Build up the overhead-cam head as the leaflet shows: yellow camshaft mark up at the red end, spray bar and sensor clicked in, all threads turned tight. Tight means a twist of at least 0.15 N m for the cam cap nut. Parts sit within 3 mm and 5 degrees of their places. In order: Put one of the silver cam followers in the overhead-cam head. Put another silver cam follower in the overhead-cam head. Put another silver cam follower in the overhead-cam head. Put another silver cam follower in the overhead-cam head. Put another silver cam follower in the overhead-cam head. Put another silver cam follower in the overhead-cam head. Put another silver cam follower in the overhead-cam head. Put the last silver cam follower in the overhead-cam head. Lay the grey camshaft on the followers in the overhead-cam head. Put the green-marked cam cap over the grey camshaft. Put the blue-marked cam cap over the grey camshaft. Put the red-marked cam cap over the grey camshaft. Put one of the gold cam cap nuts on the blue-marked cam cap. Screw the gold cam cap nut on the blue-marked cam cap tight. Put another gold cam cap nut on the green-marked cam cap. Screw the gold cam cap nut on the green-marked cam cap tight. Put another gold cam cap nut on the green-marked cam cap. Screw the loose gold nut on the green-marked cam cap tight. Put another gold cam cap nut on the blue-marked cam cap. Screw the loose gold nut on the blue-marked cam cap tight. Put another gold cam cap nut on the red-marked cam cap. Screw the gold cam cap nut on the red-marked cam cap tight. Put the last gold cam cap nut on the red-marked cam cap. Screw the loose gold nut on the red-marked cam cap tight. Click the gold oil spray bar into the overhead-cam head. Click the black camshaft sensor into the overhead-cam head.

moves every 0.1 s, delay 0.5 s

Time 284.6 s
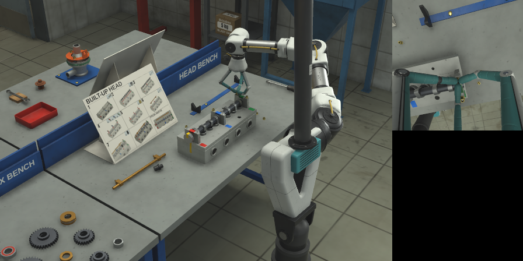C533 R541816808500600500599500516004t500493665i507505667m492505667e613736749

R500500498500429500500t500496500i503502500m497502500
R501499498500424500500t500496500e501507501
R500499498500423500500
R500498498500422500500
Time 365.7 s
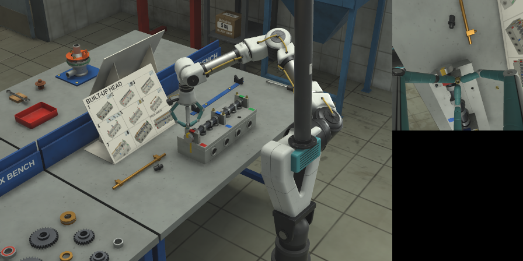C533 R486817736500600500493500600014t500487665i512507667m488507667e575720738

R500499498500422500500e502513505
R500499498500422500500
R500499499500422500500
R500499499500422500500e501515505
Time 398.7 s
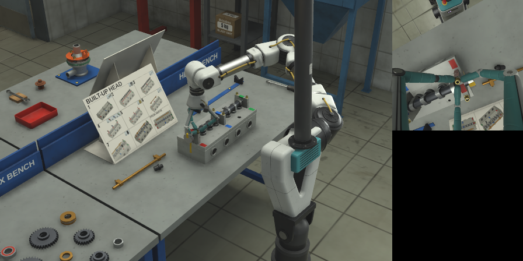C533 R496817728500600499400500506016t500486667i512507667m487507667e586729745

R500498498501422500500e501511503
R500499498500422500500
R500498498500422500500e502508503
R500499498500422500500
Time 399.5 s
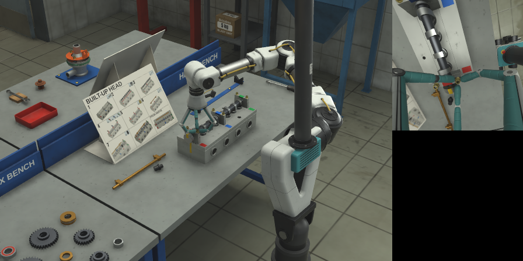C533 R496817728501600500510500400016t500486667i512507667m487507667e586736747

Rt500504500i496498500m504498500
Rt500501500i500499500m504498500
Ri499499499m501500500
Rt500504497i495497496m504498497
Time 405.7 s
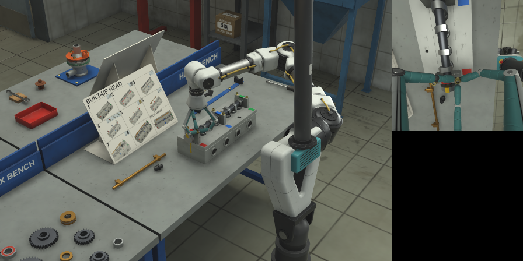C533 R497817728501600500541500409016t500486668i513507668m488507667e586737747

Rt500501500i499500500m500499500
Rt500503497i495498497m505497497
Rt500507495i491495494m509495494
Rt500509493i489493492m511494492
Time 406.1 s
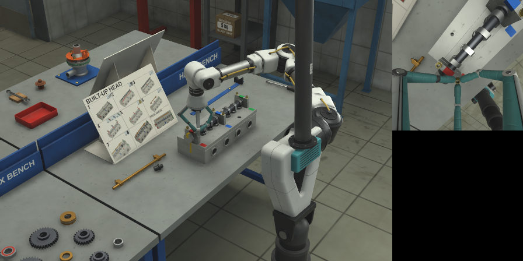C533 R497817728501600500590499456011t500488668i511506667m490506667e586740748

Rt500508495m511494494
R500499498500512501500
R500499498500535500500t500502501i493496496m508496496
R500499498500557500500i493496495m508496495
R500500499500570500500i491495494m509496494e500490498
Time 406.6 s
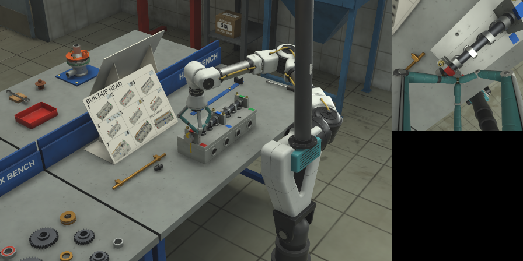C533 R496817728501600500595499467006t500491667i508505667m492505667e586740748

R500500499500575500500t500504499i490495494m510495493
R500500499500577500500t500505498i489494493m511494492e499486497
R500500499500577499500
R500500499500577499500m512494492
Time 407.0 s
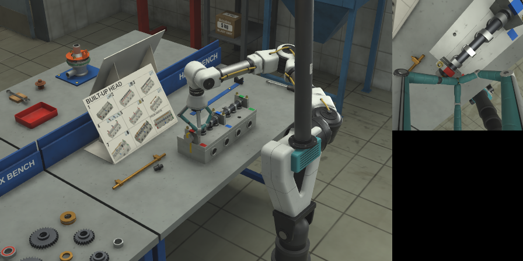C533 R496817728500600500592500461004t500494664i508505667m492505667e586740748

R500500499500577500500t500504499e501492498
R500500499500577500500
R500500499500578500500e501489497
R500500499500578500500
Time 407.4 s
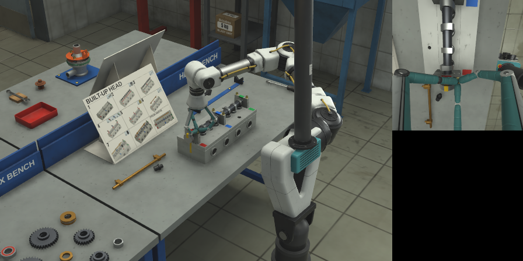C533 R496817728500600500531500405004t500494665i508505667m492505667e586737747

R500500499500577500500e500490497
R500500499500577500500
R500500499500577500500e499489496
R500500499500578500500
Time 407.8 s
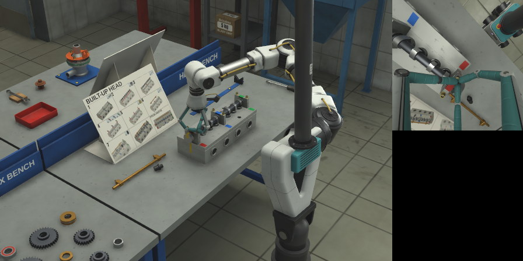C533 R497817728500600500448500414004t500494665i508505667m492505667e586734746

R500500499500577500500e499487495
R500500499500577500500t500503499i488495492m513495491
R500500499500577500500e500485494
R500500499500578500500
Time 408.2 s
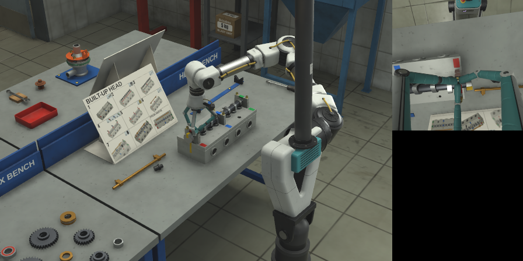C533 R496817728500600500401500483004t500493665i508505667m492505667e586730745

R500500499500578500500
R500500499500577500500e498485493
R500500498500577500500
R500500498501577500500
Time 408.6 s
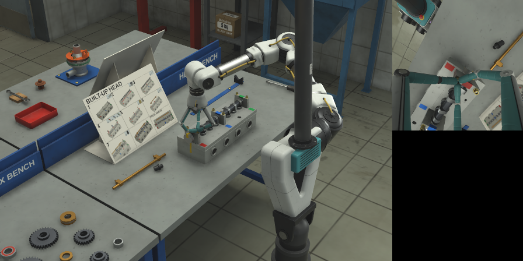C533 R496817728500600500423500564004t500493665i508504667m492505667e585726744

R500500498501567500500t500503500e497484491
R500500498501547500500
R500500498500527500500t500501500i494497496m507498496
R500500499500511500500t500500499i499500500m500499500
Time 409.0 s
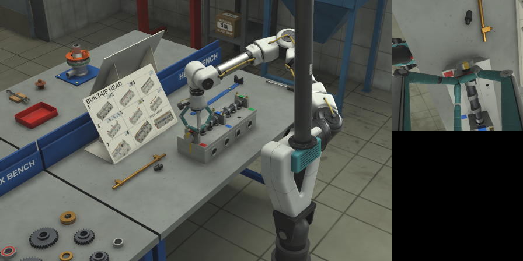C533 R496817728500600500499500600004t500493665i508504667m492505667e585721741

R500500499500490500500t500499500i501500500m499500500
R500500498500464500500t500498500i502501500m498501500
R500500498500442500500t500497500m498502500e503516509
R500500499500429500500t500496500i503502500m497502500
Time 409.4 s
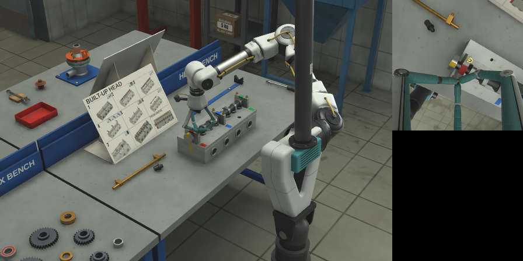C533 R496817728500600500568500574004t500493665i508505667m492505667e583715738

R500499499501424500500
R501499499500423500500t500498501e505517509
R500499499500423500500t500498501
R500498499500422500500t500498502i501500501m500500501
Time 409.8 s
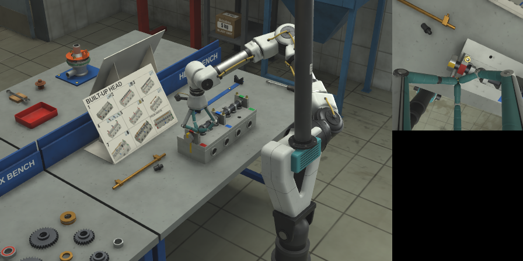C533 R496817728500600500570500572005t500493665i508505667m491505667e584716739

R500499498500422500500e502516507
R500499499500422500500
R500499498500422500500t500499501
R500498499500422500500e500514505
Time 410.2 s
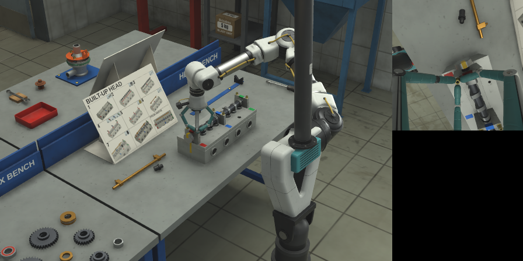C533 R496817728500600500490500600013t500489665i512507667m488507667e585722742

R500499499500423500500
R500499499500423500500e501512504
R500499498500423500500
R500499499500422500500e500513504
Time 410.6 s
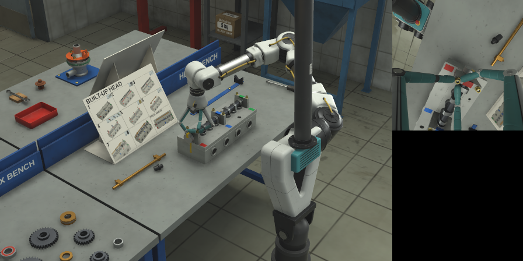C533 R497817728500600499418500557015t500487667i512507668m488507668e586726744

R500499499500422500500
R500499498500422500500e499511503
R500499498500422500500
R500499498500422500500e500509502
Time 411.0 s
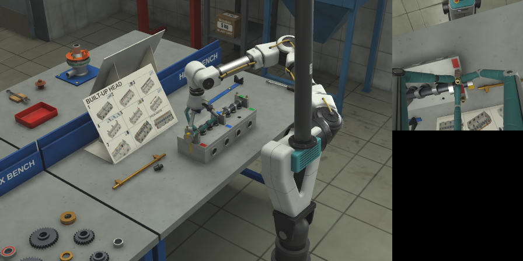C533 R497817728500600499401500485015t500486668i512507668m488507668e586731746

R500499498500422500500
R500499498501422500500e500508502
R500499498500422501500
R500499499500423501500
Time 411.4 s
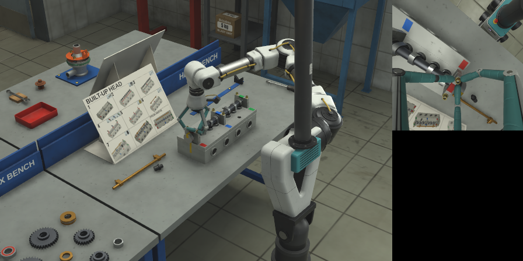C533 R497817728501600499457500410015t500486668i512507668m488507668e586735747

R500499499500435500500t500505500i495498500m504498500e501508502
R500499499501457500500
R500498498501478500500t500505500i495498500m504498500
Rt500505500i500499500m500500499
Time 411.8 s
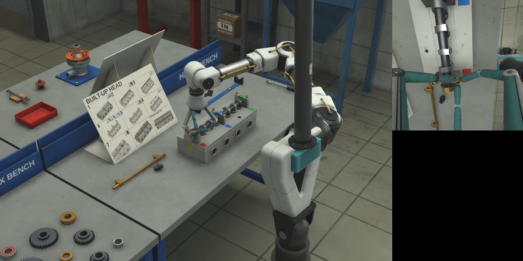C533 R497817728501600500531499405015t500486668i512507668m488507668e585737747

Rt500503498i496497497m504498497
Rt500506495i492495494m508495495
Rt500509493i488493492m512493493
hold
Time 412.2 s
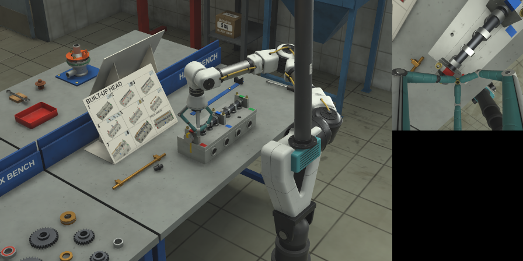C533 R497817728500600500590500456011t500488668i510506668m490506668e586740748

R500499499500504500500
R500499499500524500500t500505498
R500500499500547500500
R500500499500565500500e500495499
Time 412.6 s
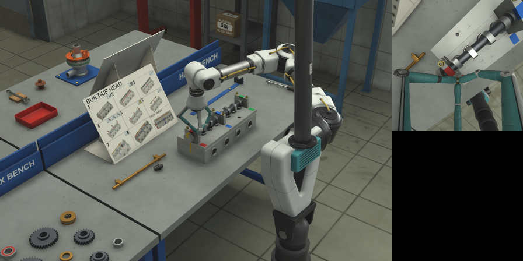C533 R496817728500600501595500468006t500491667i508505667m492505667e586740748

R500500499500573500500
R500499499500576500500e500491498
R500500499500577500500
R500500499500577500500
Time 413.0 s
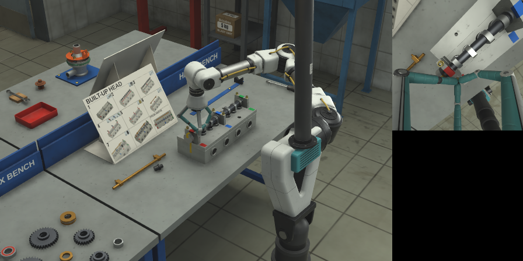C533 R496817728500600501592500461004t500494664i508505667m492504667e586740748

R500500499500577500500t500504499i488494492m512495493
R500500499500577500500e500489497
R500499499500577500500
R500499499500577500500e500486496
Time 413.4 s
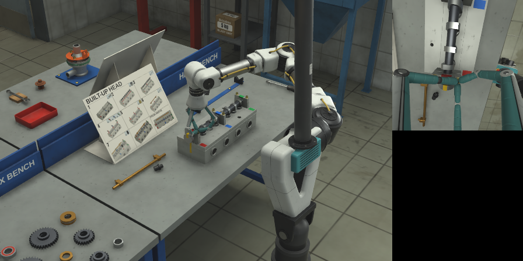C533 R496817728501600500541500409004t500494664i508505667m492504667e586738747

R500500499500577500500
R500500499500578500500e501487496
R500500499500578500500
R500500499500578500500
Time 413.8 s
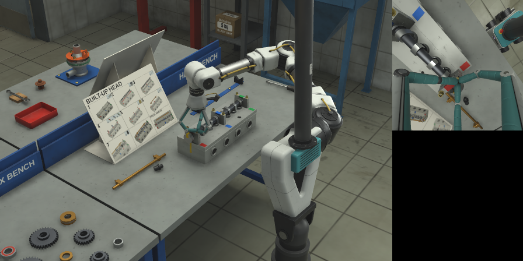C533 R496817728500600500458500409004t500494664i508505667m492505667e586735747

R500500499500577500500t500503500i487495491m512495492e501488496
R500500499500577500500
R500500499500577500500
R500500499500577501500e501487495
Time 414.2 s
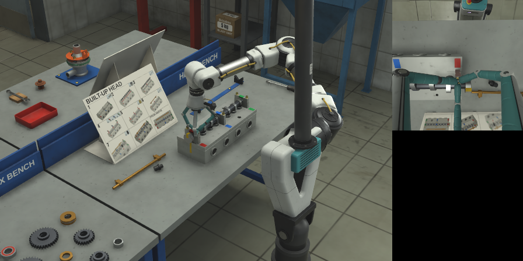C533 R496817728500600500407500463004t500494665i508505667m492505667e586731746

R500500499500577501500
R500500498500577500500e498485493
R500500498500577500500
R500500498500578500500e496483491
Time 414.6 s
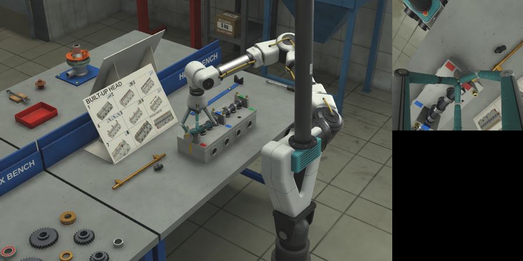C533 R496817728500600500417500556004t500493665i508505667m492505667e585726744

R500500498500574500500
R500500498500557500500
R500500499500537500500t500502500i490496494m510497494
Rt500501500i497498498m504499498
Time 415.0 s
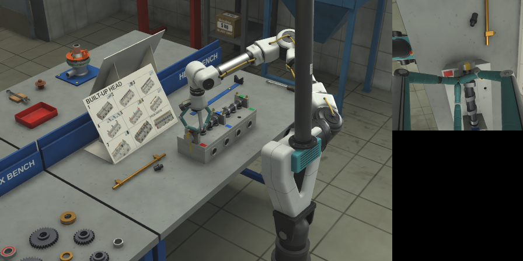C533 R496817728499600500488500599004t500493665i508505667m492505667e585722742

R500500499501503499500t500499500i501500500m499500500
R500500498501477499500t500498500i501501500m499501500
R500500498501452500500t500497500i502501500m498501500e502513507
R500500499500434500500t500497500i503501500m498502500
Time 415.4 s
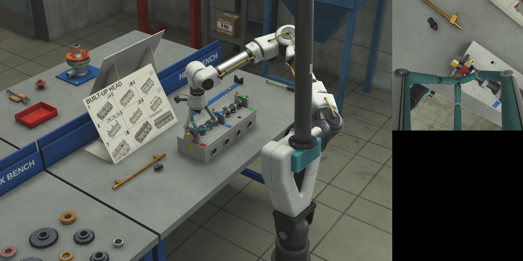C533 R496817728499600500563501577004t500493665i507505666m492505667e584717739

R500500499500425500500t500497500i503502500m497502500e505516509
R500499499500423500500t500497500i502501500
R500499499500422500500
R500499498500422500500e502518508
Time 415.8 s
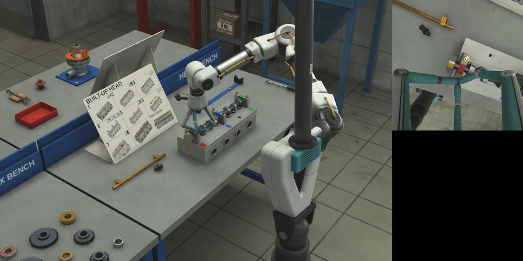C533 R496817728500600500570500571005t500493665i508505666m492505667e584716739

R500499499500422500500t500499501
R500498499500423500500t500499502i501500501e501515506
R500499499500423500500t500499502
R500499499500423500500t500499501e500514505
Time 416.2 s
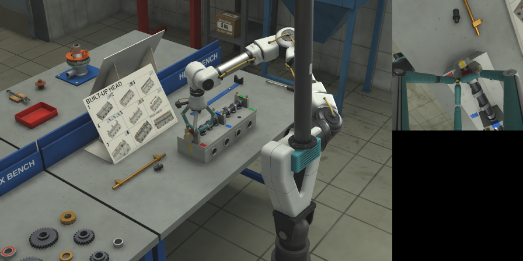C533 R496817728500600500512500599012t500489665i511507667m489507667e585721742

R500499499500422500500
R500498498500422500500e502511504
R500499498500422500500
R500499498500422500500
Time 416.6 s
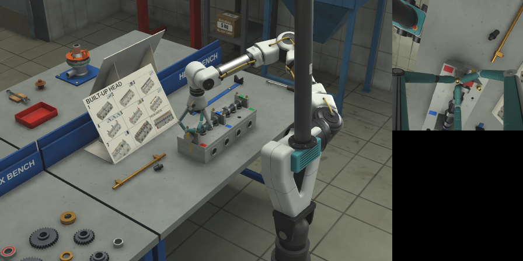C533 R496817728500600499424500565015t500487666i512507667m488507667e586726744

R500499499501422500500e501513504
R500499499501422500500
R500499498500422500500e499510503
R500499498500423500500
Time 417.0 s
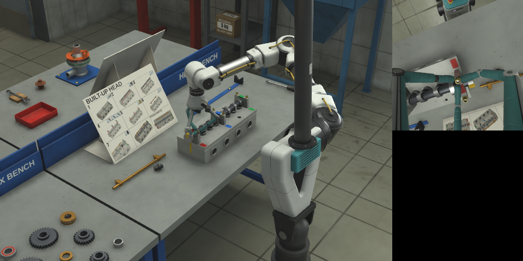C533 R496817728500600499401500485016t500486667i512507667m488507667e586731746

R500499499500423500500e500508502
R500499499500422500500
R500499498500422500500
R500498498500422500500e502511503
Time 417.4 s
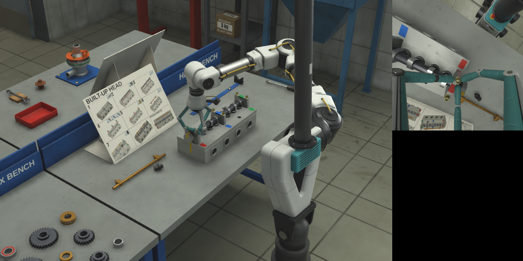C533 R496817728500600499439500421016t500486667i512507667m488507667e586734747

R501499498501426500500t500503500i498499500m502499500
R500499498501445500500t500505500i496497500m504497500
R500499498500468500500
Rt500505500i496497500m504497500
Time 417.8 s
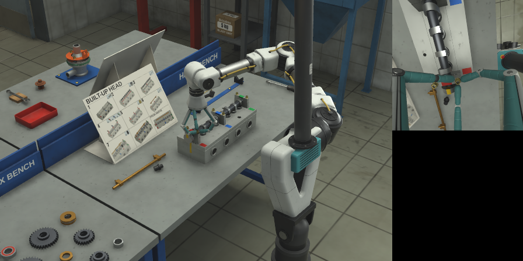C533 R497817728501600500520499402016t500486667i512507667m488507667e586737747

R500499499t500501500i499500500m500499500
Rt500503498i495497497m504498498e501498500
Rt500507495i491495494m508495495
Rt500509493i489493492m511494492
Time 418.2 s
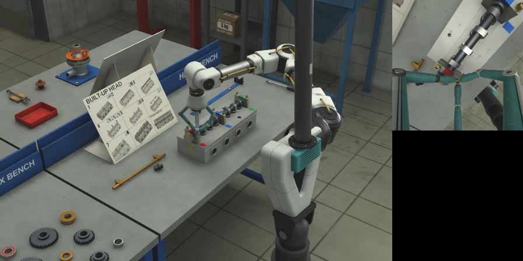C533 R497817728501600501590500457011t500488667i511506668m490506667e586740748

Rt500507495i491495494m509495494
Rt500504498i493496495m508496495
R500499499500511500500t500506498i487493492m513493492
R500499499500532500500t500511494i481489486m519489486
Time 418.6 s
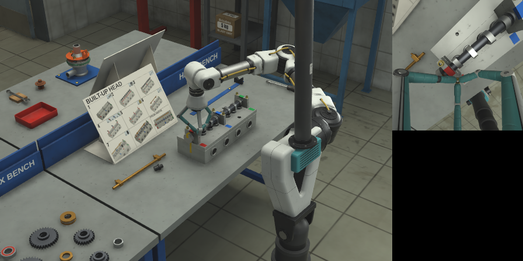C533 R496817728501600500595499468007t500490668i509505668m491505667e586741748

R500499499500551500500m519490486e500496499
R500499499501563500500
R500499498501567500500t500513493i479488484m522489484
R500499498500569500500t500515491i477487481m524487481e501492499
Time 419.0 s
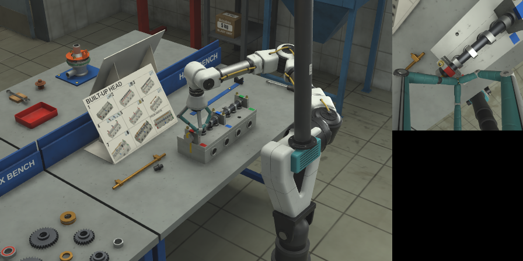C533 R496817728501600500595500467004t500494664i508505667m492505667e586740748

R500499498500569500500t500517490i474485479m526486479
R500499498500569500500t500516490
R500499498500569500500e501492498
R500499499500569500500
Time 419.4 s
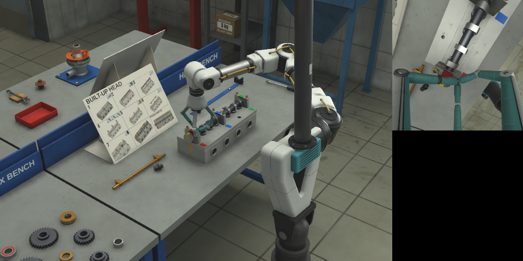C533 R496817728501600500571500430004t500494664i508505667m492505667e586739748

R500499499500570500500
R500499499500570500500e500493498
R500499499500570500500t500516491m527486478
R500499499500569500500e500490497
